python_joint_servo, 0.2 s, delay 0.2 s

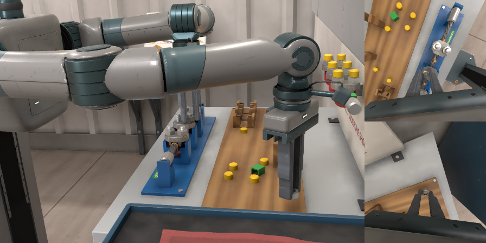R joints 93 22 -90 44 -89 93 -132, 808 -270 53, 0 0 -100, -43 -90 0, 23. L joints 94 20 -83 107 -84 96 -150, 538 23 94, 0 0 -100, -84 -55 0, 23. Torso joints 611. Camera 818 -1006 447, -27 91 -33, 96 26 -6
right.servo_j([1.623, 0.379, -1.571, 0.771, -1.552, 1.618, -2.307])
right.gripper.move(0.023)
left.servo_j([1.646, 0.352, -1.453, 1.860, -1.468, 1.682, -2.613])
left.gripper.move(0.023)
torso.move(0.611)

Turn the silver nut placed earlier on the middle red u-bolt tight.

right.servo_j([1.623, 0.380, -1.571, 0.772, -1.552, 1.618, -2.307])
right.gripper.move(0.001)
left.servo_j([1.661, 0.359, -1.474, 1.857, -1.460, 1.667, -1.905])
left.gripper.move(0.038)
